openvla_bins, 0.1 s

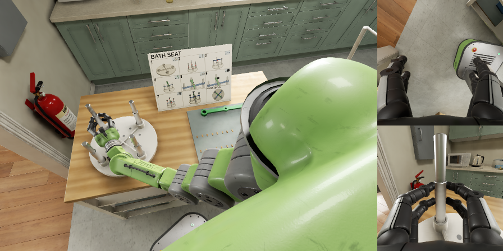R -408 -25 823, -59 -68 43, 81 -51 30, 18, tips 18 -16 146, 18 18 146, -18 17 146, -18 -16 145. L -444 706 626, 0 54 84, 67 -62 40, 126, tips 18 74 147, 18 -74 147, -18 -74 147, -18 74 147. Base. Head -40 57. Camera 1643, 0 -54 -84

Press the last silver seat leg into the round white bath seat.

128 129 129 128 128 128 6 128 128 128 128 128 128 128 128 128 128 128 128 128 128 128 128 128 128 255 128 128 128 128 128 128 128 128 128 128 128 128 128 128 128 128 128
